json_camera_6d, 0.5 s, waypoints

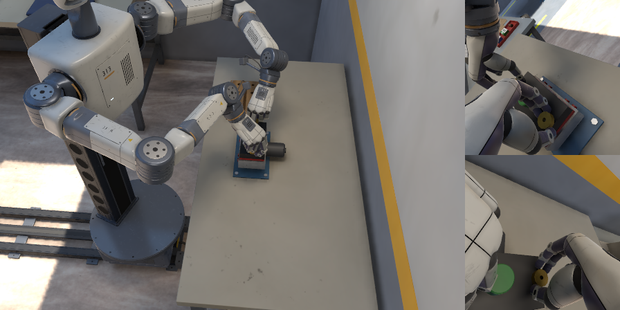R 69 -21 1360, 1 63 77, 83 43 -36, 24, tips 14 26 125, 23 66 125, 6 65 125, -11 43 56, -22 41 51. L 79 -121 1444, 0 63 78, 41 -71 58, 22, tips 16 -28 124, 24 -65 125, 6 -66 125, -10 -43 56, -22 -42 51. Base. Camera 1144, 0 -63 -77
{"right": {"position": [0.069, -0.021, 1.360], "rotation": [0.559, -0.642, 0.524, 0.829, 0.430, -0.358], "gripper": 0.024, "thumb": [0.014, 0.026, 0.125], "index": [0.023, 0.066, 0.125], "middle": [0.006, 0.065, 0.125], "ring": [-0.011, 0.043, 0.056], "little": [-0.022, 0.041, 0.051]}, "left": {"position": [0.079, -0.121, 1.444], "rotation": [-0.911, -0.323, 0.257, 0.413, -0.706, 0.575], "gripper": 0.022, "thumb": [0.016, -0.028, 0.124], "index": [0.024, -0.065, 0.125], "middle": [0.006, -0.066, 0.125], "ring": [-0.010, -0.043, 0.056], "little": [-0.022, -0.042, 0.051]}, "base": [0.000, 0.000, 0.000]}

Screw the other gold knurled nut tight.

{"right": {"position": [0.069, -0.022, 1.360], "rotation": [-0.245, -0.750, 0.615, 0.969, -0.190, 0.155], "gripper": 0.025, "thumb": [0.014, 0.026, 0.124], "index": [0.023, 0.066, 0.125], "middle": [0.006, 0.066, 0.125], "ring": [-0.011, 0.043, 0.056], "little": [-0.021, 0.041, 0.052]}, "left": {"position": [0.079, -0.121, 1.444], "rotation": [-0.915, 0.310, -0.257, -0.403, -0.709, 0.579], "gripper": 0.025, "thumb": [0.016, -0.027, 0.124], "index": [0.024, -0.066, 0.125], "middle": [0.006, -0.067, 0.125], "ring": [-0.010, -0.043, 0.056], "little": [-0.022, -0.042, 0.051]}, "base": [0.000, 0.000, 0.000]}
